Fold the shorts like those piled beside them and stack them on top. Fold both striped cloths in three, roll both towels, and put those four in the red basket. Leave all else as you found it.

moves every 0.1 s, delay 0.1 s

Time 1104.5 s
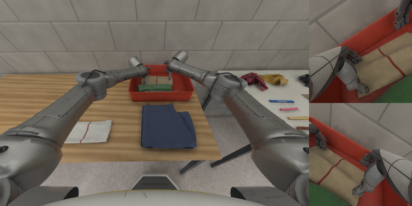C549 R528628438486599503498497600083t510501634i525601636m507601635r489601631e575574331 L479638439513599501496502400085t510500634i525400635m506400635r489399631e434571332 E500549

L499498497t500498500
hold
hold
L500498497
Lt500501500
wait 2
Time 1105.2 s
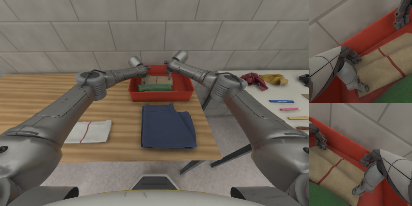C549 R528628438486599503498497600083t510501634i525601636m507601635r489601631e575574330 L479638439513599501496502400084t510499634i525400635m506400635r489399631e434571332 E500549

L499497497
hold
L500496497
L500495497
L500492497
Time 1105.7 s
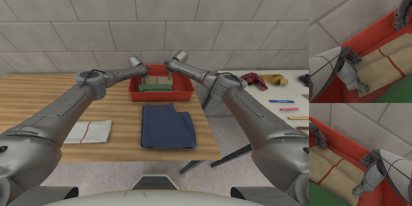C549 R528628438486599503498497600083t510501634i525601636m507601635r489601631e575574330 L479637439513599501496502400084t510499634i525400635m506400635r489399631e434571332 E500549

L499487498
L499482498
L499479497
L500479497
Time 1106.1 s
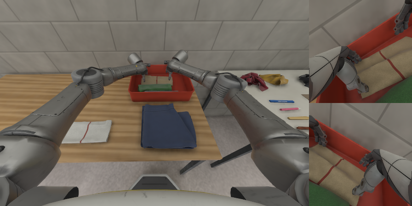C549 R528628438486599503498497600083t510501634i525601636m507601635r489601631e575574330 L479632439513599501496502400084t510499634i525400635m506399635r489399631e432569333 E500549

L500486497
hold
hold
hold
L500498498
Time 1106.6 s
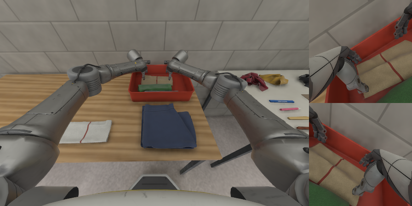C549 R528628438486599503498497600083t510501634i525601636m507601635r489601631e575574330 L479628439513599501496502400084t510499634i525400635m506399635r489399631e430566333 E500549

R499496497m500498500r500498500 L500496497t500499500i500502500m500502500r500502500e505497500
R496487493t501503500i500497500m500495500r500494500 L499487492501500500500t501495500i500505500m500505500r500505500
R494477489t501506500i500493500m500492500r500491500 L498477488t501492500i500508500m500508500r500509500
R492470486501500500500t502509500i500490500m500490500r500489500 L497471485501500500500t502490500i500510500m500510500r500510500
